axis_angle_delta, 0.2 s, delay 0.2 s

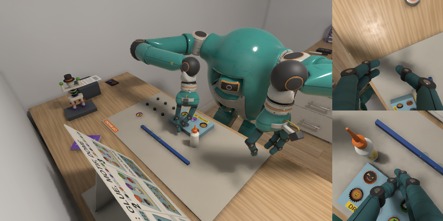R 453 29 43, 28 18 -94, 65 -76 5, 0, tips 0 24 139, 12 24 157, -12 23 156. L 428 319 117, 0 0 -100, 89 -45 0, 34, tips 0 26 146, 12 -25 147, -12 -25 147. Base. Camera 880 442 557, -51 -63 -59, -75 66 -5

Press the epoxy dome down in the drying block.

right position: -0.2 0.0 0.0; thumb: 0.0 0.9 -0.7; index: 0.0 -0.5 -0.1; middle: 0.0 -0.5 0.0
left position: 0.0 0.0 0.0; gripper: 3.5; thumb: 0.0 0.0 0.0; index: 0.0 0.0 0.0; middle: 0.0 0.1 0.0
base: 0.0 0.0 0.0
